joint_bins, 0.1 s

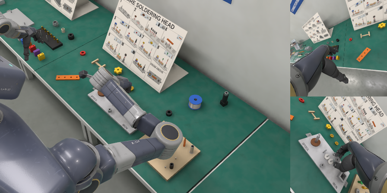R joints 18 73 -81 95 41 -85 64, 522 0 87, -1 -1 -100, 99 14 -1, 18, tips 15 29 124, 23 62 125, 6 63 125, -10 43 56, -22 42 51. L joints 76 76 -61 104 61 -90 31, 477 397 193, 0 0 -100, -97 -26 0, 96, tips 15 12 123, 21 -106 124, 4 -106 125, -13 -107 122, -28 -104 102. Torso joints 506. Base. Camera -175 -587 1097, 56 37 -74, 54 -84 0

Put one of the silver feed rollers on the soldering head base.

124 126 126 122 126 133 127 10 128 128 128 128 128 128 128 128 128 128 128 128 128 128 128 128 128 128 128 128 128 128 255 128 128 128 128 128 128 128 128 128 128 128 128 128 128 128 127 128 128 128
